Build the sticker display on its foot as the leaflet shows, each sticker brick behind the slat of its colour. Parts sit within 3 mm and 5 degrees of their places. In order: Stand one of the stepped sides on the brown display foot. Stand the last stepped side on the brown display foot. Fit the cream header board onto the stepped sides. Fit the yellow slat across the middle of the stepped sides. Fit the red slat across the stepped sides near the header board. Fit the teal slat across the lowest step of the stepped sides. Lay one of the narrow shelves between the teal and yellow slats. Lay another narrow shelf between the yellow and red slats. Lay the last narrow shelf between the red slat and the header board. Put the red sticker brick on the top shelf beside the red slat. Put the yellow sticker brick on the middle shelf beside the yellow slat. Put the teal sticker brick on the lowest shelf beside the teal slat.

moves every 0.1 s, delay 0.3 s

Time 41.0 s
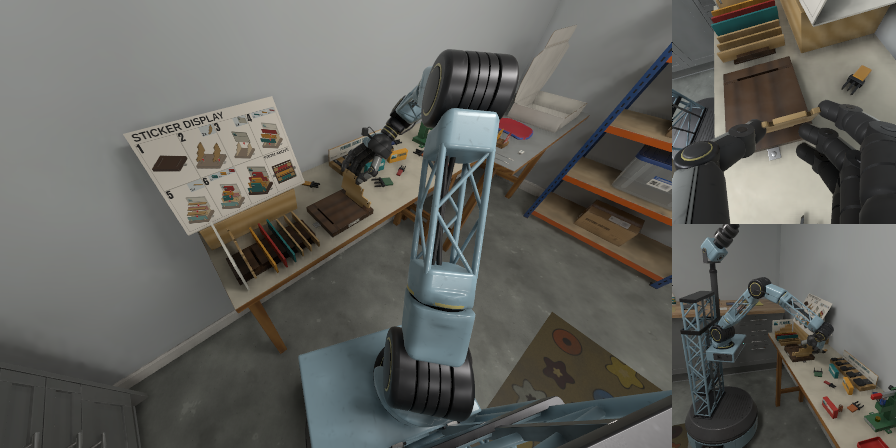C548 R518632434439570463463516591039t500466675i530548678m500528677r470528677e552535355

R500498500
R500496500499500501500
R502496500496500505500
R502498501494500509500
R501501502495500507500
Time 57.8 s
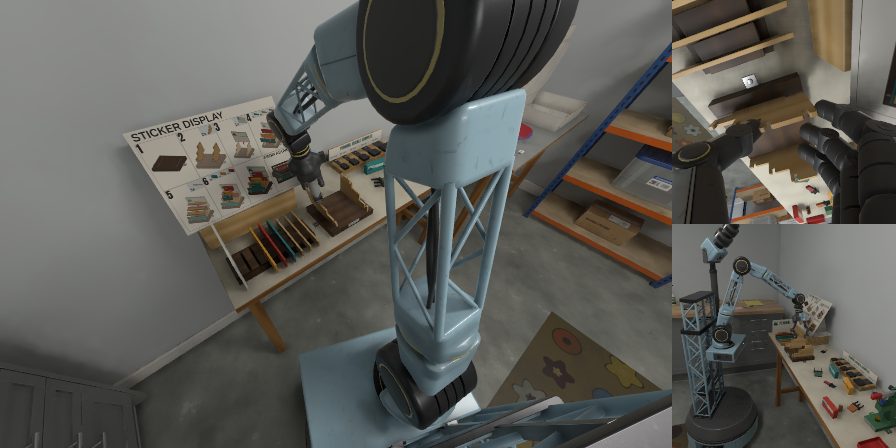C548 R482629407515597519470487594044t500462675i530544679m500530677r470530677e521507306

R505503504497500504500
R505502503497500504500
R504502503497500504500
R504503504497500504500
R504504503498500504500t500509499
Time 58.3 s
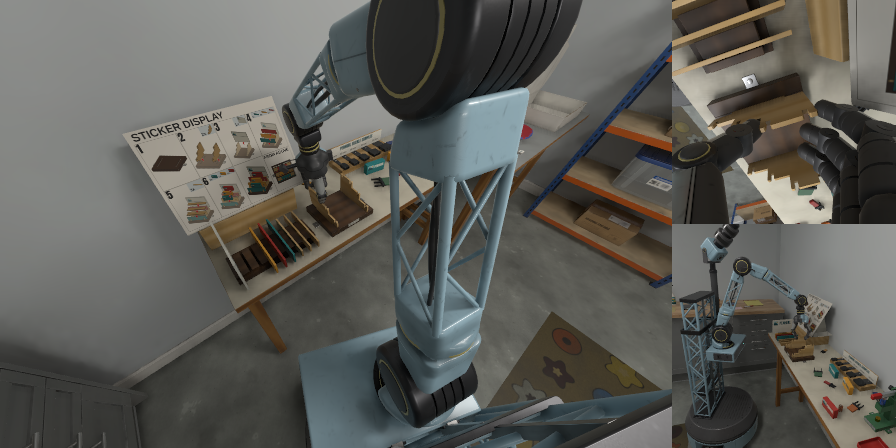C548 R484630409507599512470490595044t500462675i530544679m500530677r470530677e523508309

R504504502498500503500
R502504501499500502500
hold
hold
hold
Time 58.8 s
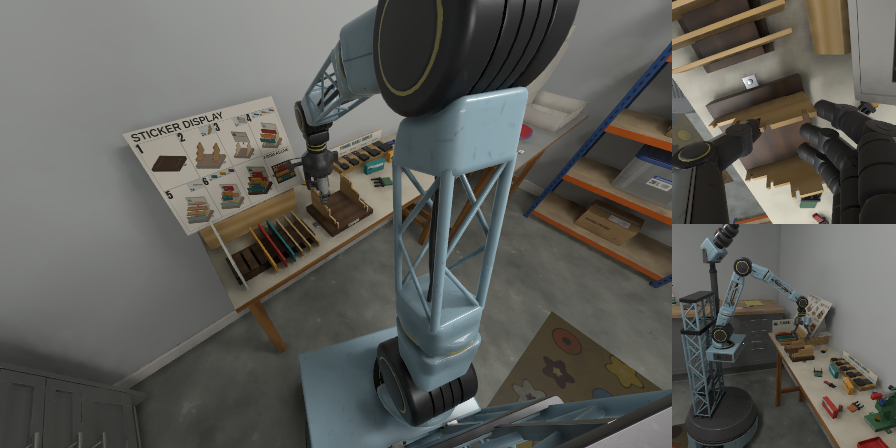C548 R486632410501600508471493595045t500461676i530543679m500530677r470530677e524509311

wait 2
Rt500506499i500491499
Rt500501500i500499500
Rt500499500i500501500m500501500r500501500
hold
Rt500499500i500501500m500502500r500502500
Rt500499500m500502500r500502500
Rt500495500i500504500m500505500r500505500
Rt500491500i500508500m500512501r500512501
Rt500488500i500510500m500516501r500516501
Rt500489500i500510500m500516501r500515501
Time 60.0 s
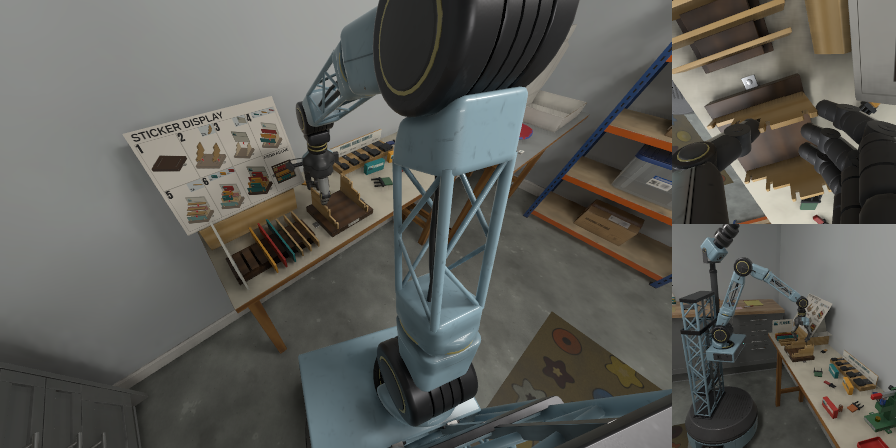C548 R486633410501600508471492595050t500459676i530546679m500532677r470533677e525509311

Rt500493500i500505499r500510500
Rt500497500
Ri500499500
Ri500498500
Ri500497500
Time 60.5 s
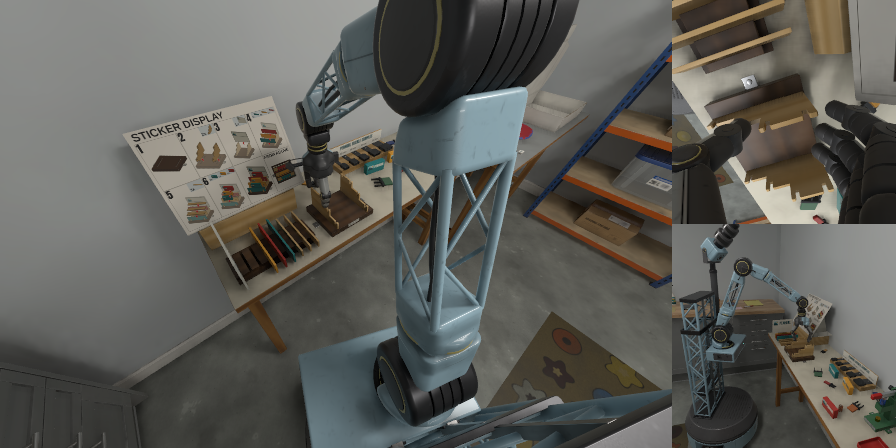C548 R486633410501600508471492595081t500447676i530557678m500551678r470551678e525509311

Ri500497500
Ri500497500
Ri500497500
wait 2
R499491499500499500500t500503500i500497500m500497500r500497500
R496483496500496501500t500506500i500494500m500494500r500493500
R487484486501488501500t500510500i500491500m500490500r500490500
R478491476502480502500t500511500i500489500m500489500r500489500
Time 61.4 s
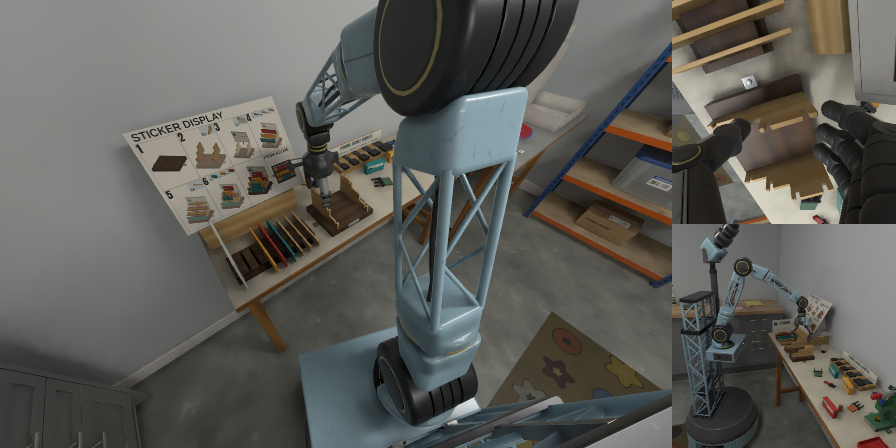C548 R485631410501600508470492595080t500447676i530552678m500551678r470551678e525508310

R470494469503473502500t500512500i500489500m500488500r500489500
R467493465504469503500t500512500i500489500m500488500r500488500
R466493464503468504500t500512500i500488500m500488500r500488500
R466493463502468504500t500511500i500488500m500494500r500494500
R466493464502468505500t500506500i500495500m500494500r500495500
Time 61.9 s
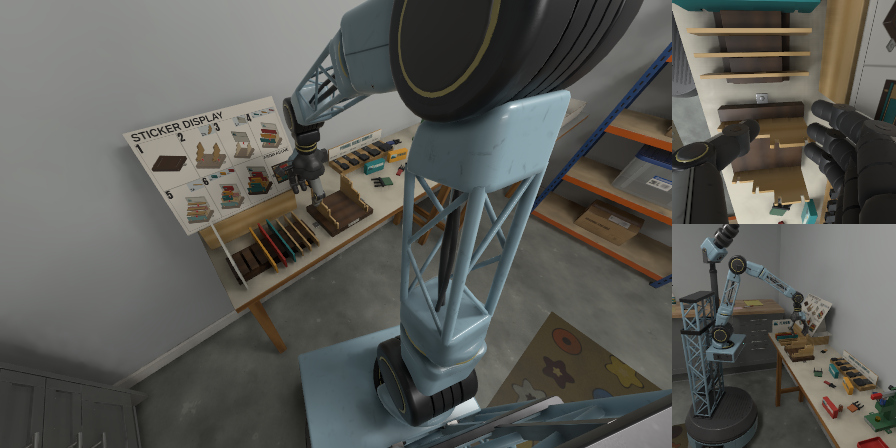C548 R473626397493599512436487575051t500461676i530538678m500535678r470536678e527505299

R465493464501468505500t500504500i500495500r500496500
R465493465500468505500t500505498i500498499m500496499r500496499
R465494465500468505500t500502500i500498500m500499500r500498500
R466493465499468506500
R465493465498468506500
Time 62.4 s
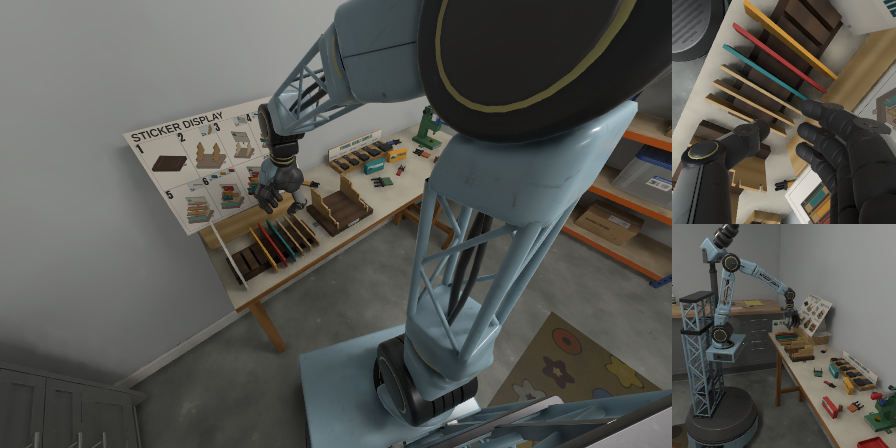C548 R453622377480598507405479525031t500472676i530527678m500526678r470526678e529503290

R464494465498468505500
R465494465498468505500
R467493468497470505500
R471495472497474504500
R479501481497482502500
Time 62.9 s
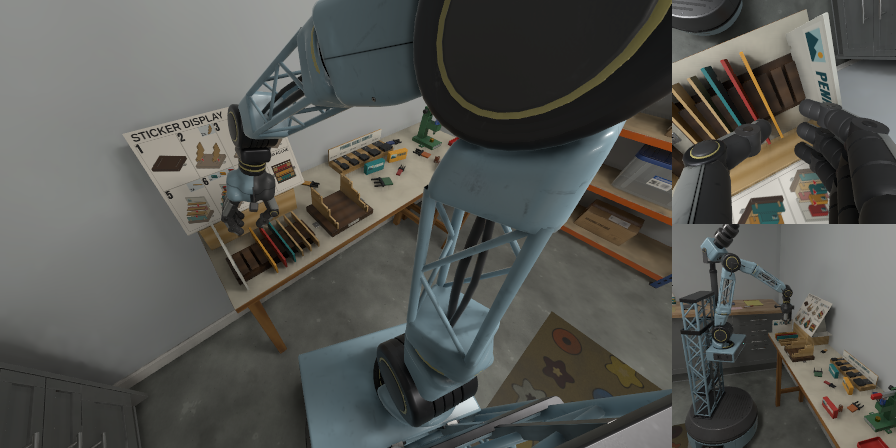C548 R434618357472596491410471467030t500472676i530526678m500526678r470526678e527503290

R489505489498490501500
R496504496499496501500
hold
hold
R500500501
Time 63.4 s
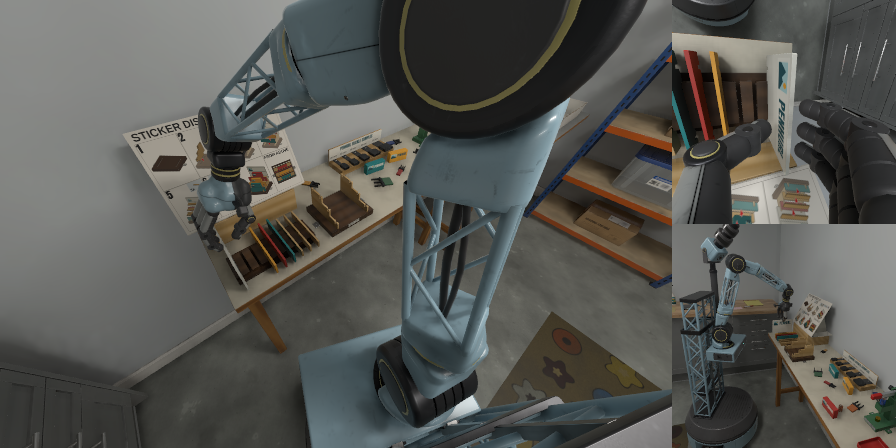C548 R424619348473594480425466443030t500472676i530526678m500526678r470526678e524505296

hold
hold
Rt500517498i500505500m500504500r500505500
hold
Rt500517497i500504500
Rt500511498
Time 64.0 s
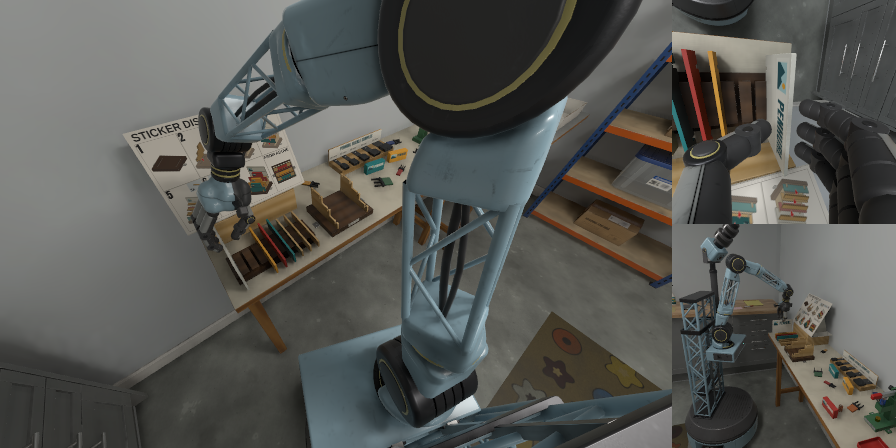C548 R424619348473594480425466443028t500475676i530527678m500527678r470526678e524505296

hold
Rt500504499
hold
hold
hold
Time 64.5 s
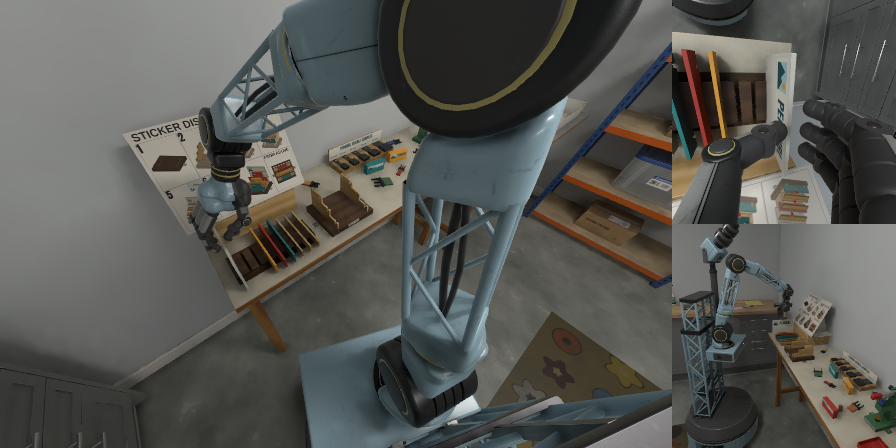C548 R424619348473594480425466443013t500493673i530530678m500530678r470531678e524505296

R500505498
R500511497501499500500
R500513497
R500512499500500500500
R500510500
R500508500
R500505500
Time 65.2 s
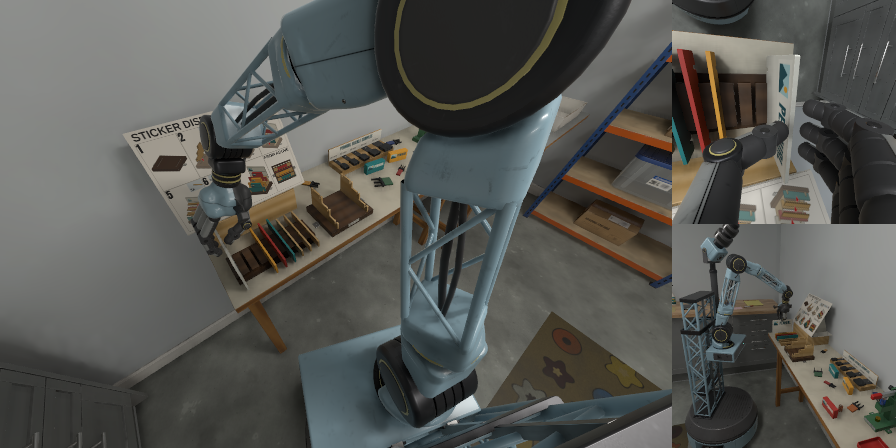C548 R424623347473594480425466442013t500493673i530530678m500530678r470531678e523505297

R500503500
hold
hold
hold
Rt500505497i500497501m500497501r500497501
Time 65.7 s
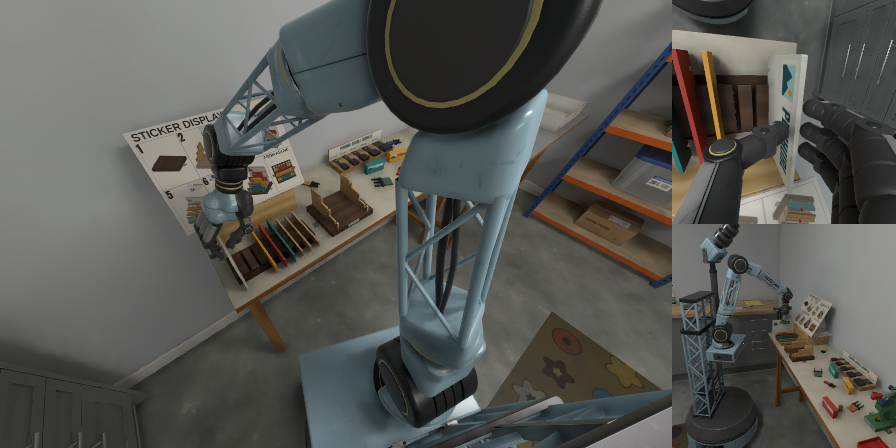C548 R424626347473594480425466443013t500493673i530530678m500530678r470531678e522505299

hold
Rt500505497
Ri500496500m500496500r500496500
Ri500496500m500495500r500496500
Ri500496500r500496500
Ri500496500m500495500r500496500
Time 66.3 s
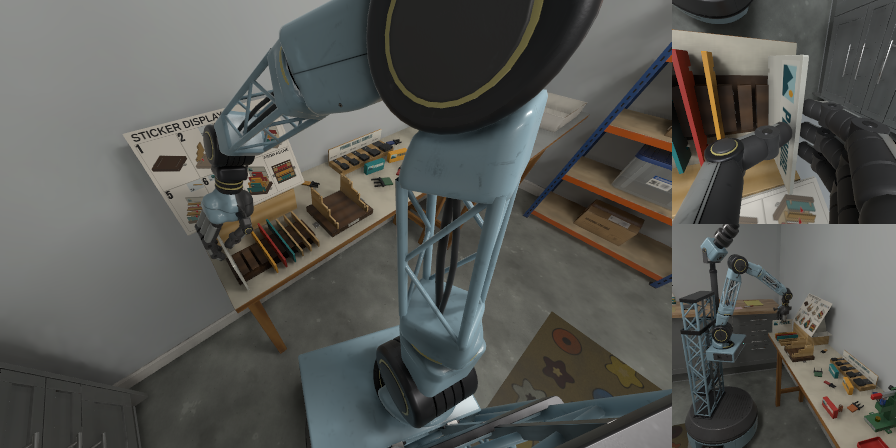C548 R424626347473594480425466443005t500498670i530527679m500527679r470527679e522505299

Ri500495499m500494498r500495499
Rt500500501i500495499r500495499
Ri500495499r500494498
Ri500495499m500496499
Rt500502500i500495499r500494498
R501498500t500503500i500494499
R501486500
R500471501
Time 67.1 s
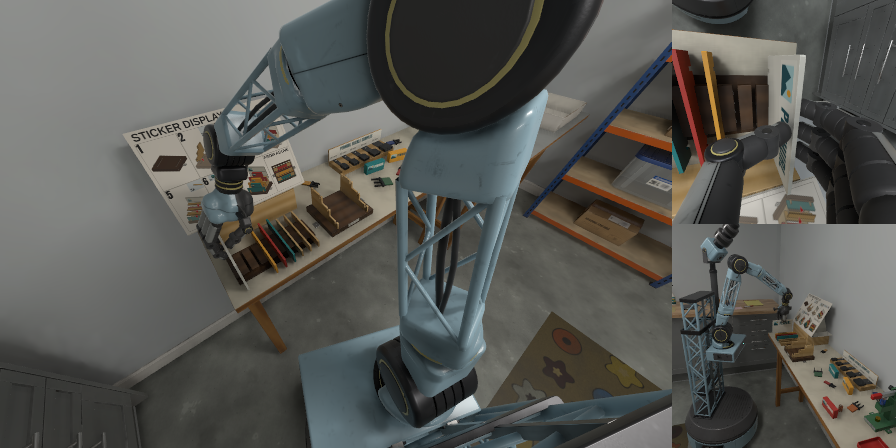C548 R424626347473594480425466443001t500497671i530521679m500521679r470521679e522505299

R502458503500502500500
R506452507500504500500
R515455516500509500500
R523464525499515500500
R530478532499520500500
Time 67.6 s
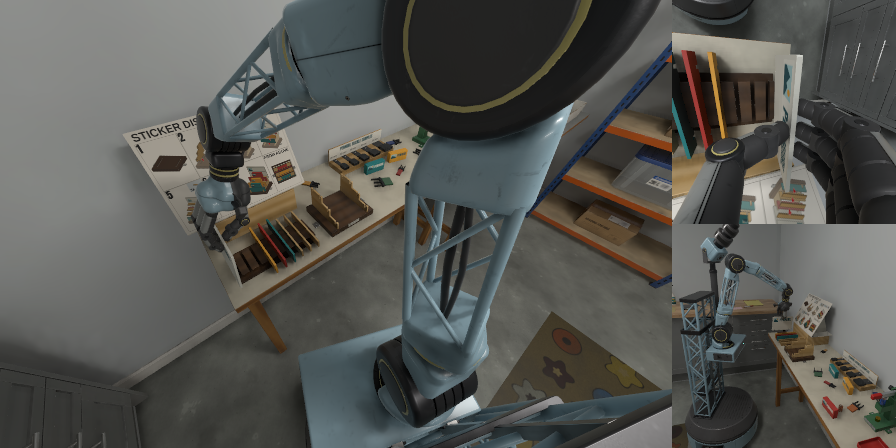C548 R425612348472594481424466444002t500495673i530520679m500521679r470520678e526503291

R534488537500523500500
R536493539500524500500
R537495538500524500500
R537496538500524500500
R537496538500524500500
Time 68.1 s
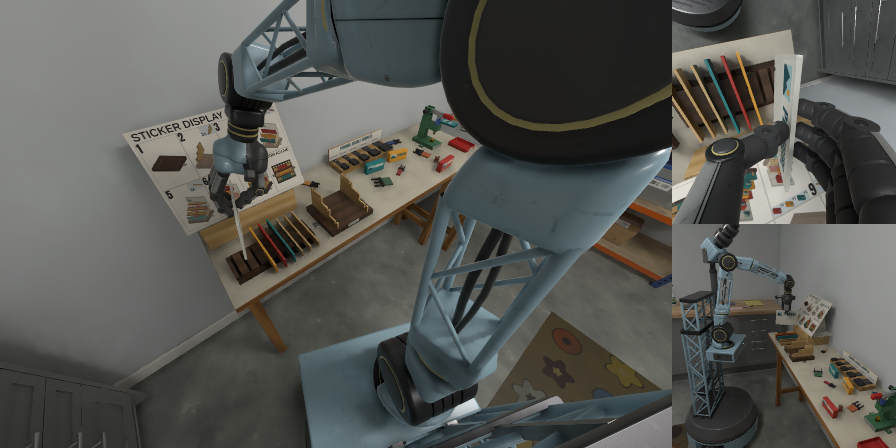C548 R440598364467594491410466473002t500495673i530520679m500520679r470520678e532502283

R536497539500524499500
R536496539500524499500
R535496539501524500500
R536496539501524500500
R536496539501524500500
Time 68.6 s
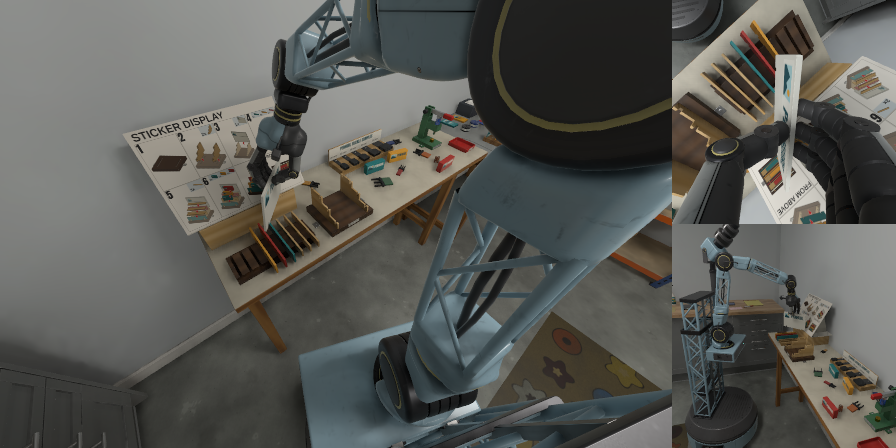C548 R460596385466594505407466516002t500495673i530520679m500520679r470520678e534502283

R535496539500524499500
R535496538500524499500
R534496538501523500500
R530500533501520500500
R523504526501516500500
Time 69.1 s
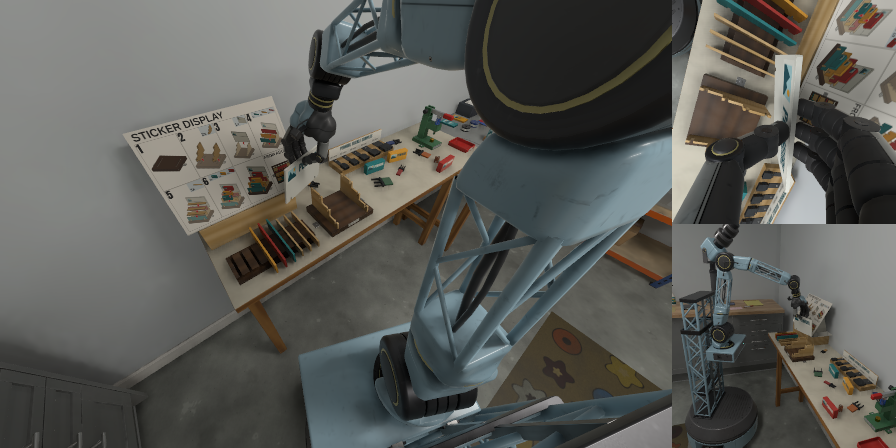C548 R479594407472594519424466555002t500495673i530520679m500520679r470520678e535502288

R513512515501510499500
R505515506501504499500
R501511501
hold
hold
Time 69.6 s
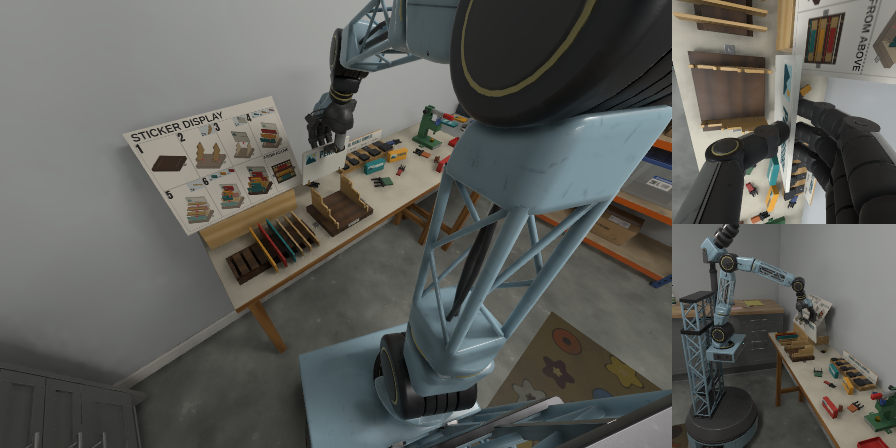C548 R492597420478594527443465575002t500495673i530520679m500520679r470520678e535503294

hold
R499500500499500499500
R497500501494501494500
R496501503490501489500
R497503503493501491500
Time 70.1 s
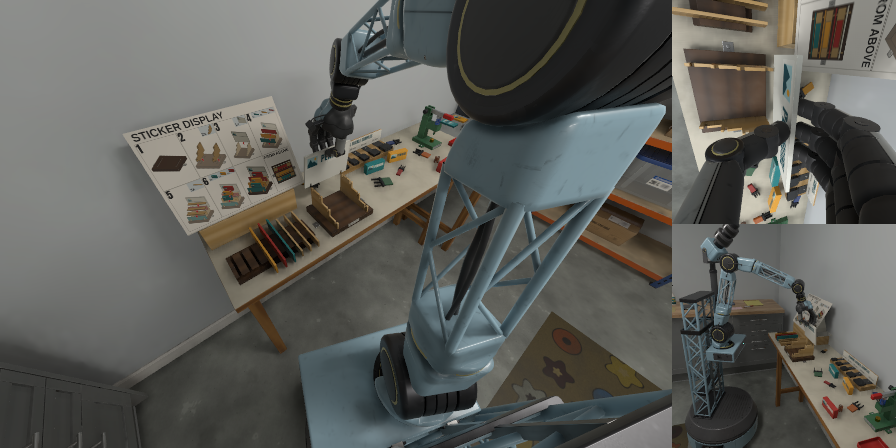C548 R492599421479594527443465575002t500495673i530520679m500520679r470520678e535503294

R499504501
R500503499
R500506500
R500506500
R501505499
